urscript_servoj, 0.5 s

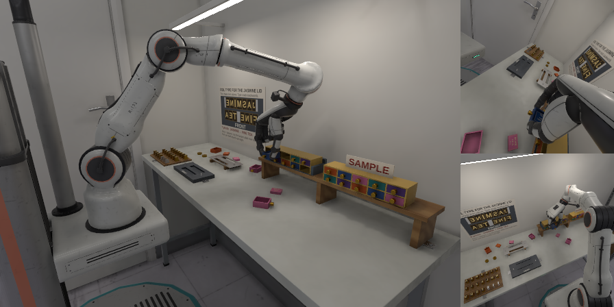R joints 24 28 79 -5 113 -153, 575 -115 140, -8 0 -100, 3 100 0, 19, tips 22 39 176, 22 96 178, 9 64 89, -15 61 80, -31 60 73. Torso joints 339. Base. Camera -42 -792 405, 53 80 -28, 82 -57 -4
servoj([0.4251, 0.4931, 1.3761, -0.0895, 1.9762, -2.6638])
rq_move(219)
set_thumb([0.022, 0.039, 0.176])
set_index([0.022, 0.096, 0.178])
set_middle([0.009, 0.064, 0.089])
set_ring([-0.015, 0.061, 0.080])
set_little([-0.031, 0.060, 0.073])
set_torso([0.339])
set_base([0.000, 0.000, 0.0000])

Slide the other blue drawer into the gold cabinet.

servoj([0.4123, 0.5618, 1.2709, -0.0911, 2.0044, -2.6547])
rq_move(247)
set_thumb([0.023, 0.055, 0.173])
set_index([0.024, 0.080, 0.174])
set_ring([-0.015, 0.061, 0.079])
